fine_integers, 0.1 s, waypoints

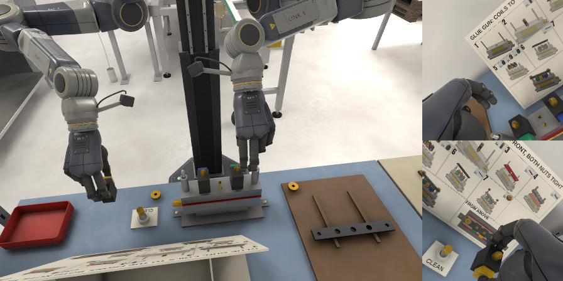R 521 -272 998, 2 0 -100, 100 1 2, 40, tips 15 19 124, 24 74 125, 6 74 125, -10 42 56, -22 42 51. L 533 53 1064, 2 0 -100, -100 0 -2, 60, tips 15 -9 124, 23 -84 125, 7 -85 125, -10 -40 66, -21 -39 59. Base. Camera 920 -44 1483, -72 5 -69, 11 99 -4
52126,-27170,99845,22032,22252,248,4034,1514,1908,12429,2393,7443,12545,643,7441,12524,-1038,4198,5626,-2173,4176,5089,53296,5290,106425,-22127,22135,-230,6015,1536,-915,12421,2335,-8408,12546,676,-8452,12502,-1017,-3997,6630,-2123,-3925,5939,0,0,0

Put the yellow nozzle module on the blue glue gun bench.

52054,-31401,97045,21713,22497,269,2609,1704,4492,11803,2276,6204,12318,546,6099,12133,-1062,4220,5615,-2127,4177,5070,52497,3781,104873,-22132,22172,-228,6027,1545,-892,12420,2332,-8426,12547,673,-8470,12505,-1025,-3998,6645,-2152,-3924,5871,-17,-7,0
